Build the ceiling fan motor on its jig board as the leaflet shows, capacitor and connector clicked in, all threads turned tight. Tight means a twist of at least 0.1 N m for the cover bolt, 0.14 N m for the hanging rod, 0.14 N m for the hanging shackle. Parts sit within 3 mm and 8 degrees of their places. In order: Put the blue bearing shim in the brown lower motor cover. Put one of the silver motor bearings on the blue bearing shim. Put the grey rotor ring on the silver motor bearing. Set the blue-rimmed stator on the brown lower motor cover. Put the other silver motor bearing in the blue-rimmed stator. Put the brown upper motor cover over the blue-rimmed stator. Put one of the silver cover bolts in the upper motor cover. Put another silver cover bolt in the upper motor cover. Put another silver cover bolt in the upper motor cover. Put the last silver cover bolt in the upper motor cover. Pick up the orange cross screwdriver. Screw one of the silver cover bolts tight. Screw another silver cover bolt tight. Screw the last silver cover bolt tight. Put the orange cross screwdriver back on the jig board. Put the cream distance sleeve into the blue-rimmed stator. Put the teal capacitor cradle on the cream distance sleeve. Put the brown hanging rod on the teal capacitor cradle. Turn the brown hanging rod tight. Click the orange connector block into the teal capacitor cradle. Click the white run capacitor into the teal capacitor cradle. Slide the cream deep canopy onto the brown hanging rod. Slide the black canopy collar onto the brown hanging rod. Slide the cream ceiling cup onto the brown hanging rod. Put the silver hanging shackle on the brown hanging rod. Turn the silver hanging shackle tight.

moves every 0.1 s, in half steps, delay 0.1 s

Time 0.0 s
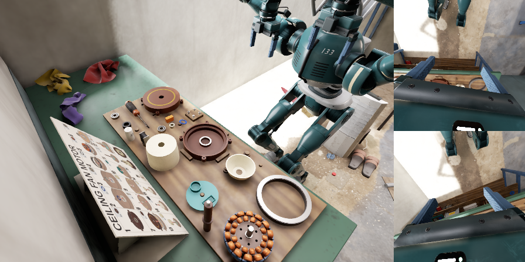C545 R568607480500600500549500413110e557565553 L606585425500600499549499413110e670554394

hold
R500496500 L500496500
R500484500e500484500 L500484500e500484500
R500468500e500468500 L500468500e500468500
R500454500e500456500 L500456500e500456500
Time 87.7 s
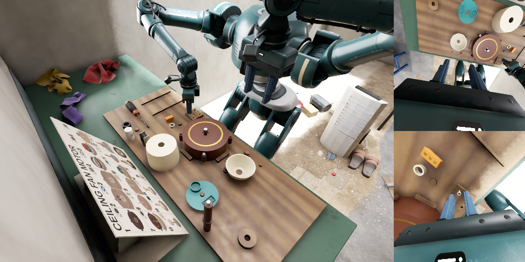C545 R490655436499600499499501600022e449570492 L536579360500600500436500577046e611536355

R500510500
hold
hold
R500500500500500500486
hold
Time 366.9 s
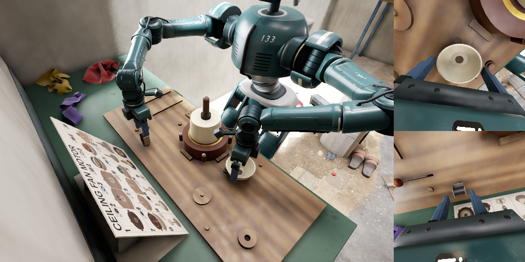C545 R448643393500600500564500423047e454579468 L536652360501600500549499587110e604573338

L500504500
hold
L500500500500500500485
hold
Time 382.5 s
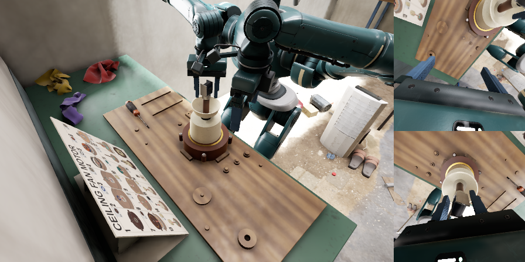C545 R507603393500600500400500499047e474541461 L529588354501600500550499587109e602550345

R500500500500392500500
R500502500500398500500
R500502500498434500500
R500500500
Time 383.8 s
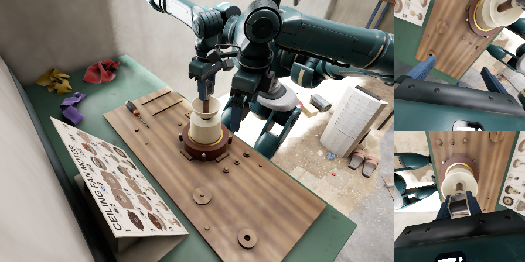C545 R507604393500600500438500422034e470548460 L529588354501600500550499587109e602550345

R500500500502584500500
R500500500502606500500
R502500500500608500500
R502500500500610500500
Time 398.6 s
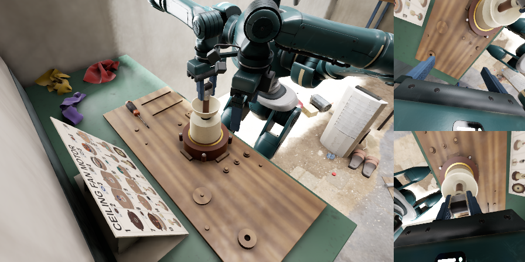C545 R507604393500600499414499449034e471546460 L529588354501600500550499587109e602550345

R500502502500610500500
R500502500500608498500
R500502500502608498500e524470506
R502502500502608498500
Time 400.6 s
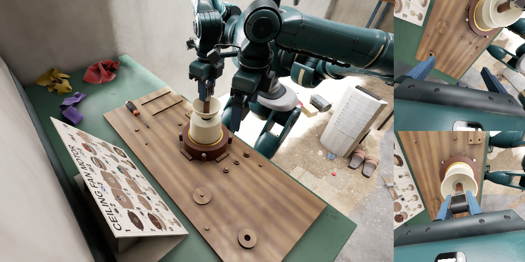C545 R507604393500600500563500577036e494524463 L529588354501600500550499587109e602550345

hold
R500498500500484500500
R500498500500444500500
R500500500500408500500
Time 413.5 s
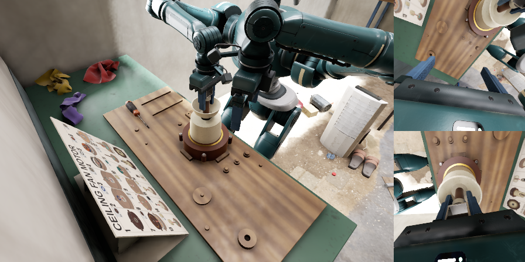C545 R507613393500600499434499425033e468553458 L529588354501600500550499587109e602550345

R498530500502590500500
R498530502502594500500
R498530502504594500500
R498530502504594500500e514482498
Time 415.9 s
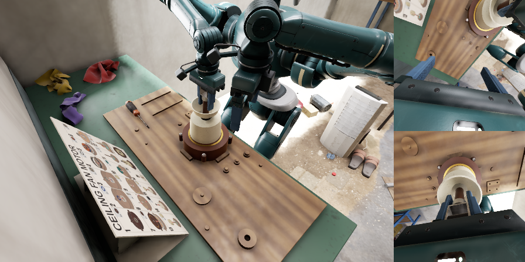C545 R506613393499600499433500574033e476541460 L529587354501600500550499587109e602550345

hold
hold
R500500500500500500514
hold
hold
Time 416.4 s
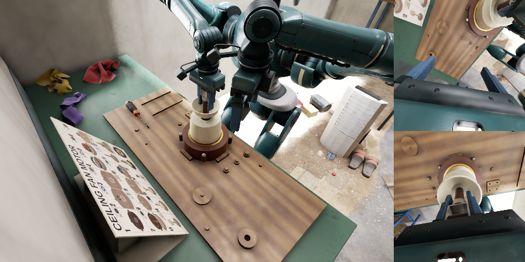C545 R506613393499600499433500574038e476541460 L529587354501600500550499587109e602550345

hold
R500498500
R502492500502502498500
R502472502
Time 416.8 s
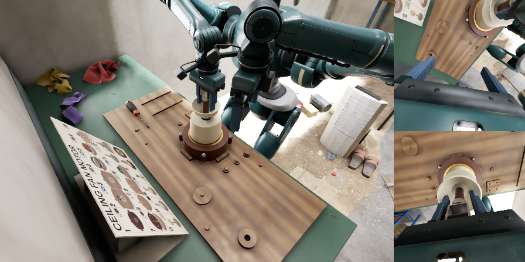C545 R506613393499600499433500574047e476541460 L529588354501600500550499587109e602550345

R502436502
R500408502
R496400506
R482416520
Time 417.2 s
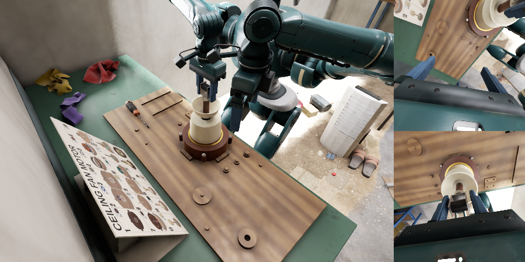C545 R507601393499600500434500575047e477537462 L529588354501600500550499587109e602550345

R460448546
R441474570
R433490579
R433496579500498502500e461504590
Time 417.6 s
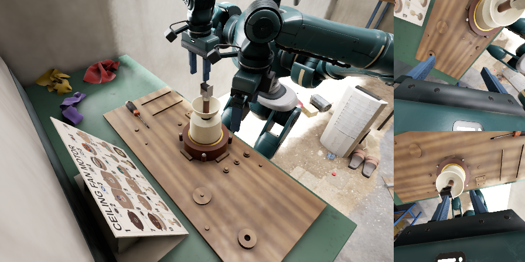C545 R499589402499600500434500575047e473534473 L529588353501600500550499587109e602550345

R433500581e465508590
R435502578e467516590
R435506578500500500500e471522586
R441510570
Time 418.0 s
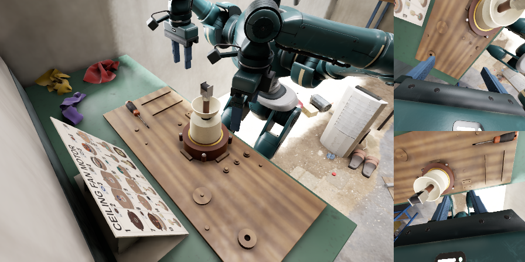C545 R485588419499600499433500575047e465536492 L529587354501600500550499587109e602550345

R452514554500500502500
R468514536
R484510518
hold
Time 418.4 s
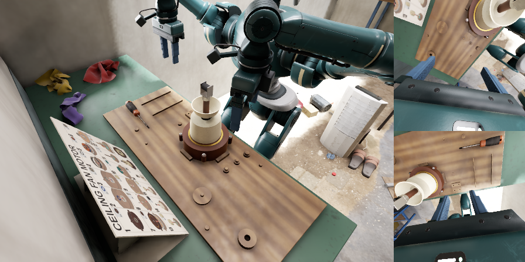C545 R475591431498600499433500575047e461541505 L529588354501600500550499587109e602550345

hold
hold
hold
hold
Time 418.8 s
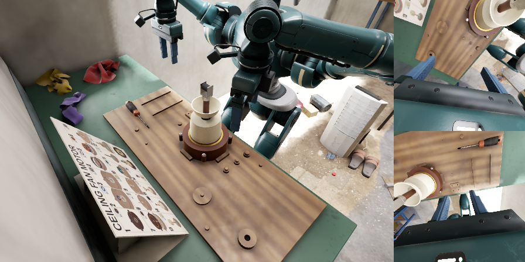C545 R474591431498600499433499575047e461541506 L529588354501600500550499587109e602550345

hold
hold
hold
hold
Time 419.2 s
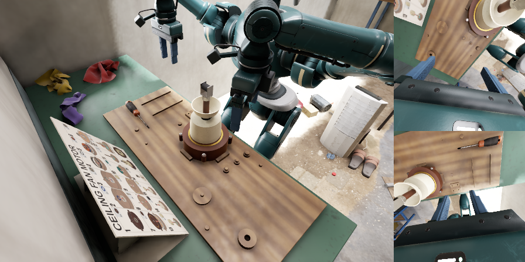C545 R475591431498600499433499575047e461541506 L529588354501600500550499587109e602550345

hold
hold
hold
hold
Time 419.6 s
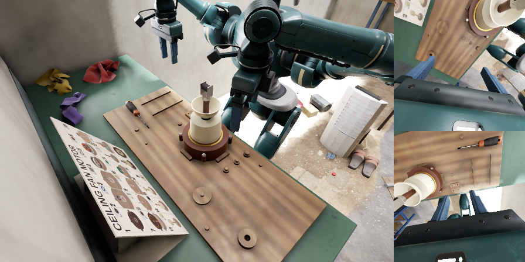C545 R475591431498600499433499575047e461541506 L529588354501600500550499587109e602550345

done
